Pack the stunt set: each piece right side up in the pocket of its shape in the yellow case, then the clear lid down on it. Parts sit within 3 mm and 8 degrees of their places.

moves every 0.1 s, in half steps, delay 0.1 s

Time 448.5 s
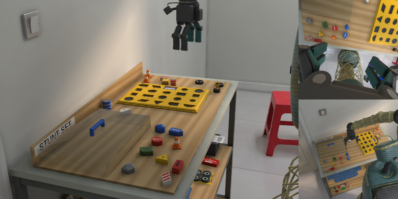C522 R530589588500600500549500587112e622466629

hold
B500500506
B500500521
R501500497 B500500539
B500500552
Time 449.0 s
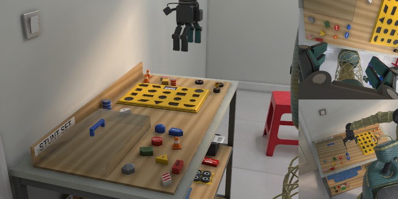C522 R529589580500600500544500590112e619466626

R497500495 B500500556
B500500552
B500500539
R502500503 B500500520
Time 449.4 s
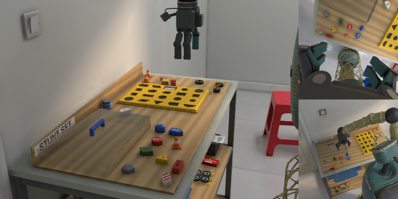C522 R527589560500600500531500595112e611466619

hold
hold
R501500502
hold
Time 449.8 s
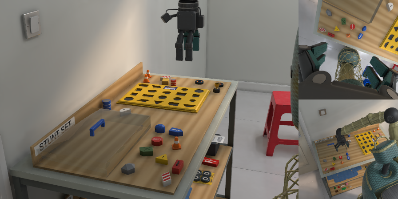C522 R527589558500600500529500596112e609466617

hold
hold
R509512525500500500460
R518526552500498500460
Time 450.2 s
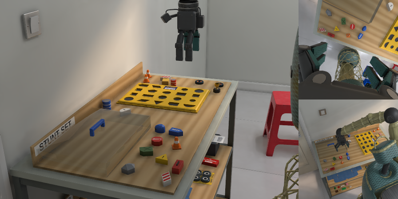C522 R528590560500600500529500596110e609466618

R530538583498496501460
R537546604500494500460
R540552614500494500471e514498571
R541554611500494500500e512502573
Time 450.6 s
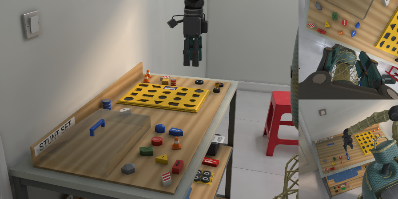C522 R535600581500600499525501597039e612465631

R541554611502492499500e515504569
R542554613502492499500e514506564
R542554613502492499500e514506564
R540552614503490501500e513508563
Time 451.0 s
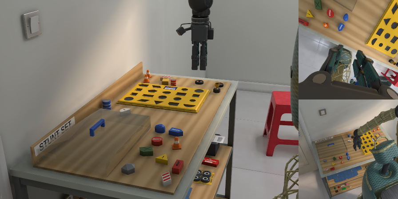C522 R544611605500600499520501598040e615466647

R539554612503490501500
R539554612502490499500
R539554612502492499500
R540554614503492501500e512518561
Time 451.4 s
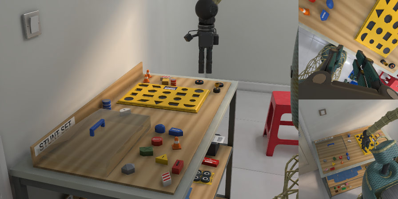C522 R553623629500600499512501599040e618469661

R540552614503490501500e511520564
R540552614503490501500e512522561
R540554614503492501500e510524557
R539554615502492499500e510526557
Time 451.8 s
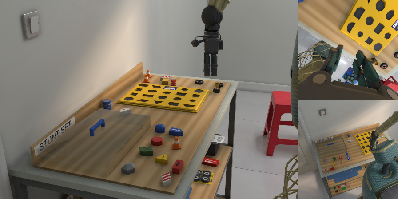C522 R561633650500600499506501600040e620473673

R538552613502492499500e510528557
R538552613503494501500e513530558
R536548607503494501500e513530555
R531542596e513530548
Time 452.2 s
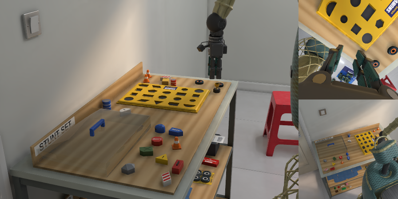C522 R571646677500600498500502600040e625482691

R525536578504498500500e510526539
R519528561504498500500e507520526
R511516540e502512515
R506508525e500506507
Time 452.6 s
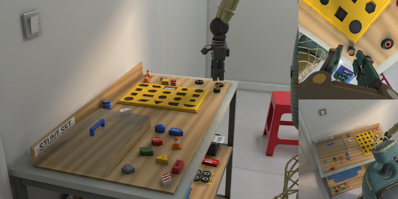C522 R575652689500600499498501600040e628486698

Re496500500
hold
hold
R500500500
